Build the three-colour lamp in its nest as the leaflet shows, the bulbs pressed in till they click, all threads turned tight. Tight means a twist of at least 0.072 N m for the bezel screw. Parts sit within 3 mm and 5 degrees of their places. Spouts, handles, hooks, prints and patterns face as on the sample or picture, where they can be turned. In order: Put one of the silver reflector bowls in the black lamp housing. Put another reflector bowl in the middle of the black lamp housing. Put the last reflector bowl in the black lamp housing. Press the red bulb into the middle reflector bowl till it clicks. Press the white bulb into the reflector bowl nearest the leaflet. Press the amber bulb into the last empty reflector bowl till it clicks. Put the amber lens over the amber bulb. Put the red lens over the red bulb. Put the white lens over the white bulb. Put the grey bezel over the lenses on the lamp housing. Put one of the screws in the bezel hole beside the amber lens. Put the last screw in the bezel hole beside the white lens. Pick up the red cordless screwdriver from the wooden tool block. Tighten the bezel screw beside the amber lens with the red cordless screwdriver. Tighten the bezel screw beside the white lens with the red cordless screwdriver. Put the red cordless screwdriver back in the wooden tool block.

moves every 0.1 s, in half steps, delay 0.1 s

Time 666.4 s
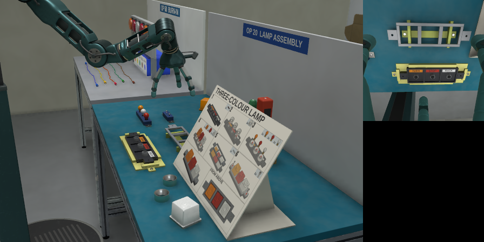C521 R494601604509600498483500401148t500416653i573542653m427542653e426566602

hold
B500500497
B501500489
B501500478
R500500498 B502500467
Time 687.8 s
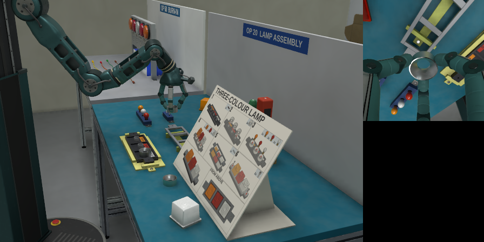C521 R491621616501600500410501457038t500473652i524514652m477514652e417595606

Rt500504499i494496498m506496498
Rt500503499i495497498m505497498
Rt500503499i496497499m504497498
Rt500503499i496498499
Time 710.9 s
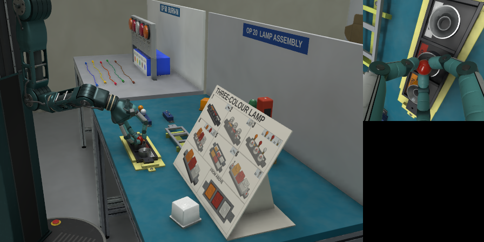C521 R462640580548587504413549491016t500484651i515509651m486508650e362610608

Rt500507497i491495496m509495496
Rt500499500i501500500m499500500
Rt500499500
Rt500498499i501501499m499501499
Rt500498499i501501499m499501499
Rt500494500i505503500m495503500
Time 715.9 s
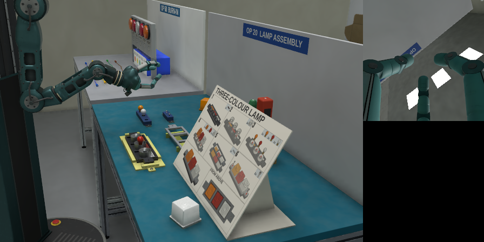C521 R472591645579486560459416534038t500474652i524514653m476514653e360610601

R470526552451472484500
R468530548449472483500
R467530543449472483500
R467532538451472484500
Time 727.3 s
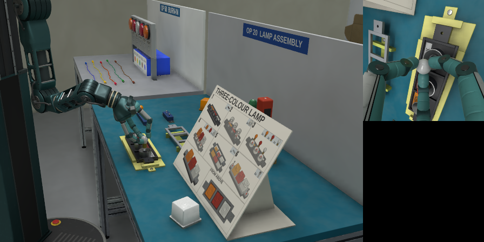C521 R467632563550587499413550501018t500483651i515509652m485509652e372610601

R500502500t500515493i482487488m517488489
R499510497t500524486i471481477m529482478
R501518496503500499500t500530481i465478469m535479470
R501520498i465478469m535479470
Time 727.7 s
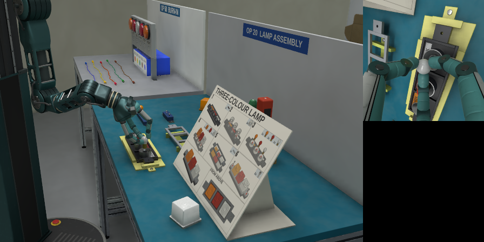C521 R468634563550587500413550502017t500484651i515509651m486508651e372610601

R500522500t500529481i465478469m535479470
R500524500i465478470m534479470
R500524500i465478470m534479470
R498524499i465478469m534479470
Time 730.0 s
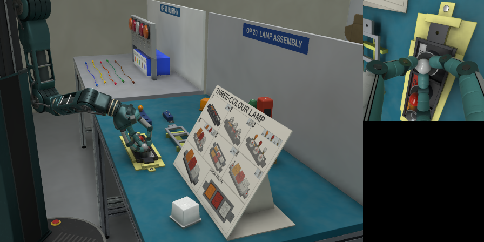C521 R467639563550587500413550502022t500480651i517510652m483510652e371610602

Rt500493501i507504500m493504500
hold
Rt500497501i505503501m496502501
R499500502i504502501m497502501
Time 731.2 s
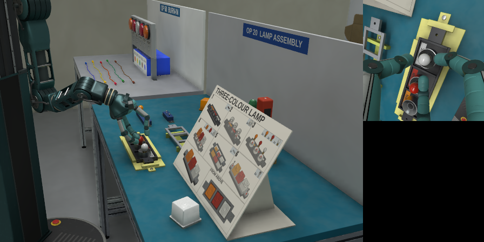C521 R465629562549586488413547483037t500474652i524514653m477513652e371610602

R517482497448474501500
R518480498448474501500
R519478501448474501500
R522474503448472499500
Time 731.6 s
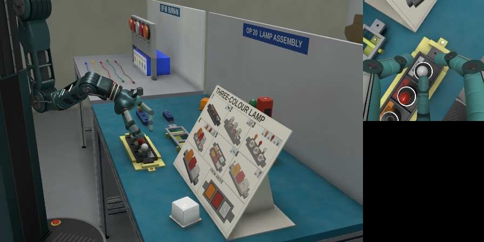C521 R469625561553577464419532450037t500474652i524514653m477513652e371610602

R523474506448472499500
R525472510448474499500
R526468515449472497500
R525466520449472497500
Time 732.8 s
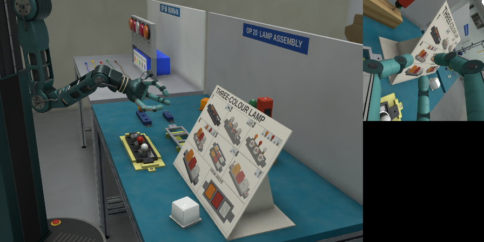C521 R486600578588512453466448422037t500474652i524514653m477513652e370610604

R515468561450470493500
R513470564451470491500
R510472567451470491500
R506474569451470491500
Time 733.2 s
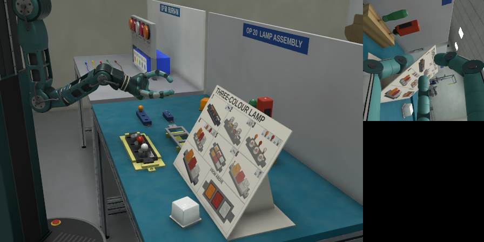C521 R489593593596492473477423440037t500474652i524514653m477513652e369610604

R501476573452470489500
R497480575450470488500
R496484577450470488500
R494488578450470488500
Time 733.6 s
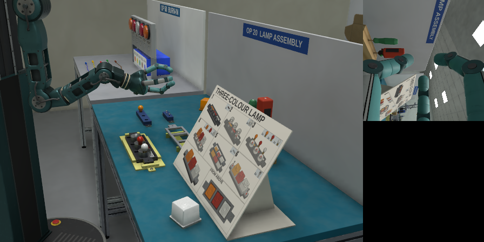C521 R489588610598479501480407468037t500474652i524514653m477513652e368610604

R488492579451470486500
R484494578451472486500
R481498579450470485500
R478502576450470485500
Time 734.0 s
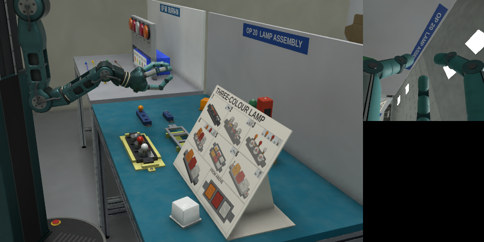C521 R485587628592475531474403499037t500474652i524514653m477513652e368610604

R474508574452470485500
R473510573452470485500
R470514569451472484500
R467516567452472482500
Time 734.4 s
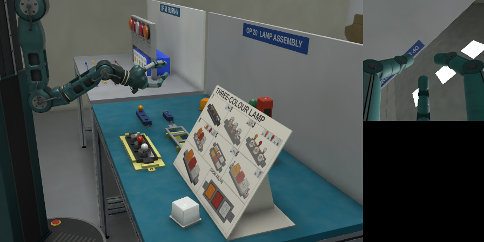C521 R479589645579482558460412527037t500474652i524514653m477513652e367610603

R465520563452470482500
R463524559452470482500
R460526555453472480500
R460528553453472480500
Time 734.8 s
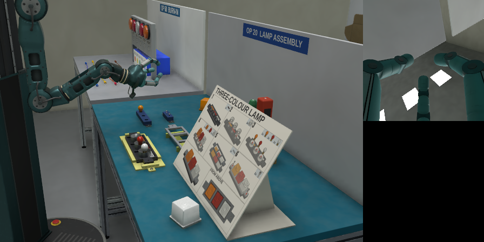C521 R471595659563497578441432544037t500474652i524514653m477513652e366610603

R460530548453470480500
R462532542453470480500
R463534538452472478500
R460536534452472478500
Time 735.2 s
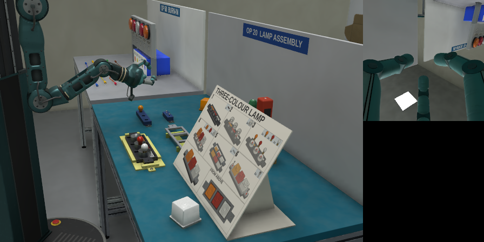C521 R462602669546518587422461549037t500474652i524514653m477513652e366610602

R461536529454472479500
R464536524455472477500
R466536518455472474500
R468534515455472474500
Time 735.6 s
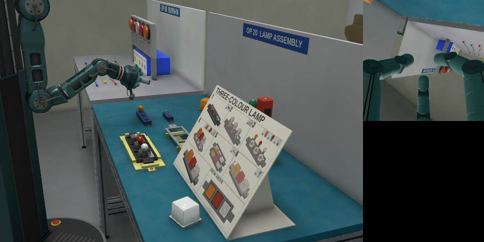C521 R453611674533542585409492540037t500474652i524514653m477513652e365610601

R472532510455474474500
R474532507455474474500
R476530503455474474500
R479528503456474473500
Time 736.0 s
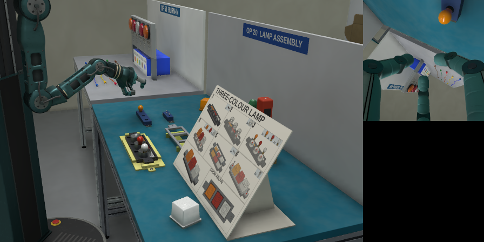C521 R447619675528563572404521519037t500474652i524514653m477513652e365610601

R481526499456474473500
R485524497457474471500
R489518495457474471500
R490516493455474470500
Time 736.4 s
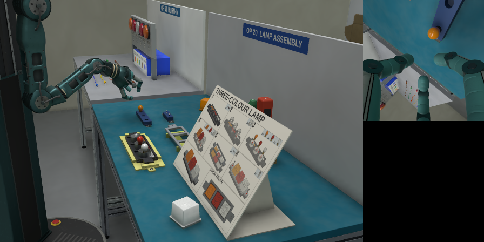C521 R444624674531578554410543489037t500474652i524514653m477513652e365610600

R494512494456476468500
R497510493459476468500
R499506494465480474500
R502506497473484479500
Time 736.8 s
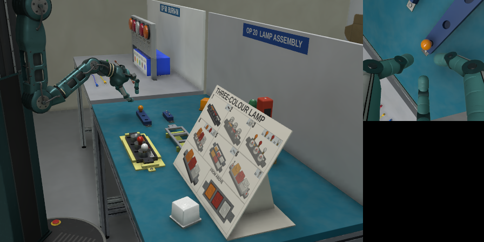C521 R443626672542584534426554460037t500474652i524514653m477513652e365610599

R506514502486490488500
R508520506
R507512504500500500500
R503504502
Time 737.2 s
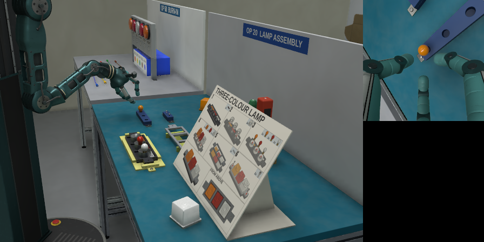C521 R445629673545584531431555453037t500474652i524514653m477513652e365610599

hold
hold
R513524509
R525546517
R526548515
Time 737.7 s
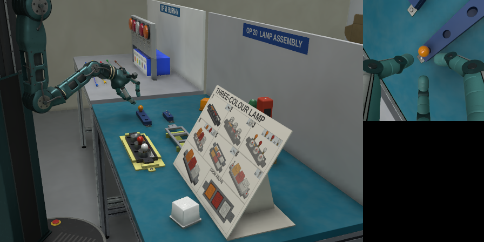C521 R447633674545584531431555453037t500474652i524514653m477513652e366610601

R522540515
R515528510
R510520507
hold
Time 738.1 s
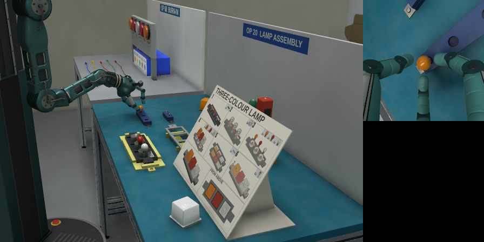C521 R451641677545584531431555453037t500474652i524514653m477513652e368610603

hold
hold
R500500500t500505500i495497499m504498500
hold
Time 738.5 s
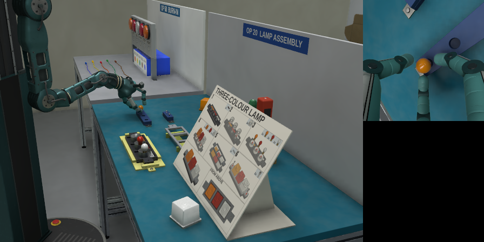C521 R451642677545584531431555453036t500474652i523513653m477513652e368610603

Rt500505500i495497500m504498500
Rt500505500i496498500m504498500
Rt500504500i496498500m504498500
Rm504498500
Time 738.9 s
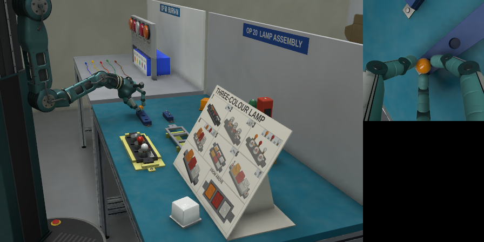C521 R451642677545584531431555453024t500481652i518510653m482510652e368610603

Rt500506497i492495496m508496496
Rt500512494i484491491m514492492
R500496500t500510495i487492493m511494493
R500488500i487492493m511493494
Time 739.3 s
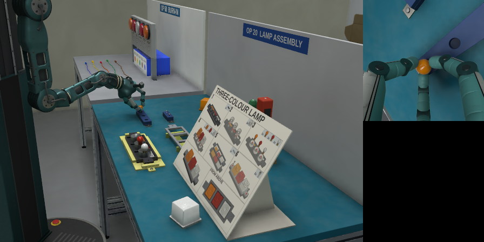C521 R451641677545584531431555453018t500483651i516509652m485509651e368610603

R500478500t500510496i486492493m512493494
R500468500t500510495i486492492m512493493
R500468500506504506500
R497480501518512517500
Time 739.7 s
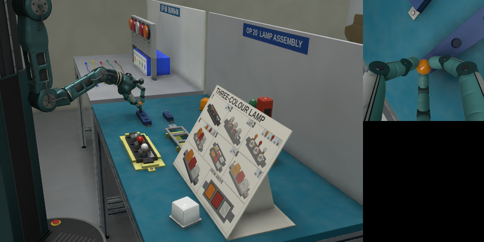C521 R451635677544584532429554455018t500483651i516509652m485509651e369610604

R497492501528518526500
R499496502536522532500i485491492m513493493
R498494503541524532500t500511495
R501490503541524532500
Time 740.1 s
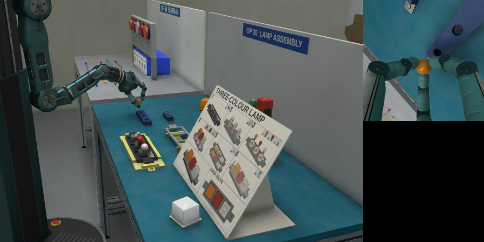C521 R450634679532582548413545480018t500483651i516509652m485509651e369610604

R502486501541524532500
R505482503541526532500
R506480502541526532500
R510476499542526531500
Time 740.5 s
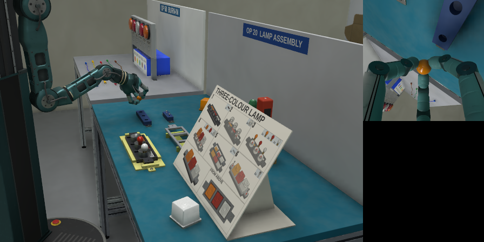C521 R451629680523569569403521512018t500483651i516509652m485509651e369610604

R514474497542526531500
R515472496542526531500
R519470493542528531500
R521470490543528529500
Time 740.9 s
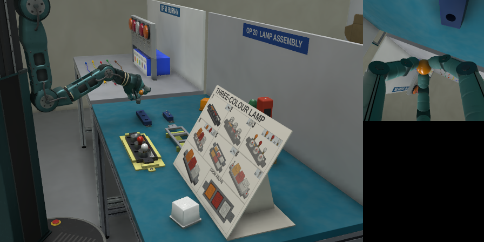C521 R454623679524552582405494532018t500483651i516509652m485509651e369610604

R523468487541528528500t500512494i483490490m515491492
R526468483541528528500t500511495i485491491m513493493
R528466480543528526500i484490491m513492493
R531466475543528526500t500510495i485491491m512493493
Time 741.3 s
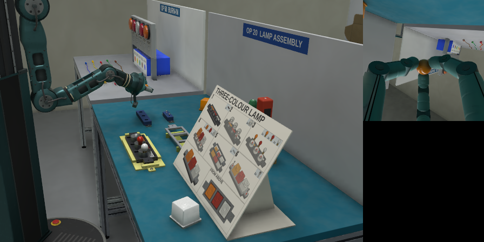C521 R461614675536527589420459544018t500483651i516509651m485509651e369610604

R532468471543528529500
R531468468544528527500t500511495i484490491m513492493
R531470465543530526500t500514493i482489489m516491491
R534472460543530526500t500515493i480488488m517490490
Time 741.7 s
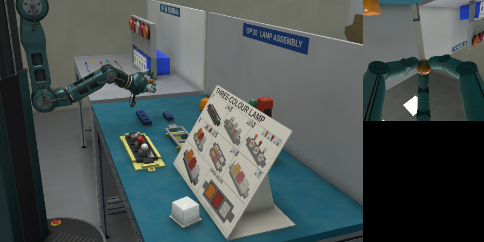C521 R468608669550509586439433542018t500483651i515509651m485509651e369610604

R535474456543530526500t500515492i479488487m518489489
R533476455544530525500t500516491i478487486m519489488
R531480451544530525500t500516492i479487487
R531484446544528525500
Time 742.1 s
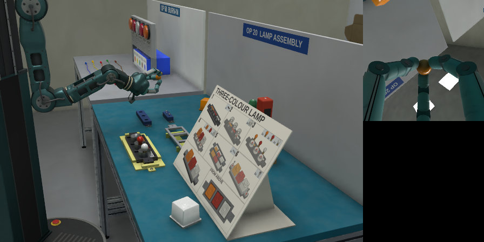C521 R476602658568494573462412528017t500484651i515509651m485509651e369610604

R531484444544530525500i478487486
R527488441544530525500
R526492440544530525500
R525496437544530525500
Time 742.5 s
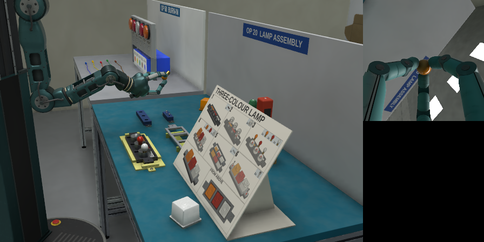C521 R482599645584487553483401502017t500484651i515509651m485509651e369610604

R521498437544530525500
R517502435544530525500
R515506435544530525500
R512510436545530523500
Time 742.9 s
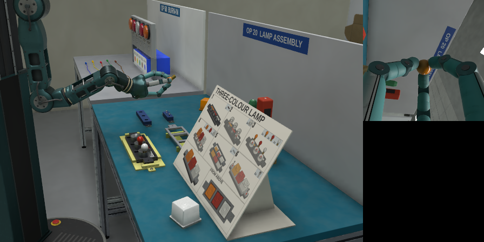C521 R487600630595490528499404471017t500484651i515509651m485509651e369610604

R509514436545530523500
R505518438544530525500
R501518441545530523500
R499520444545530523500
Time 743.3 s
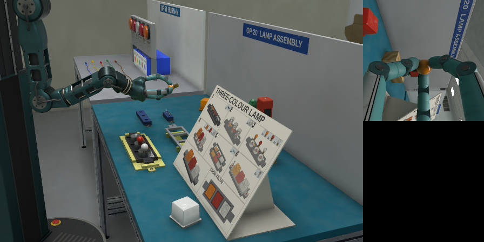C521 R488605614600504502504423437017t500484651i515509651m485509651e369610604

R494524445545528523500
R491524448545528523500
R487528451546530524500
R485528454546528524500
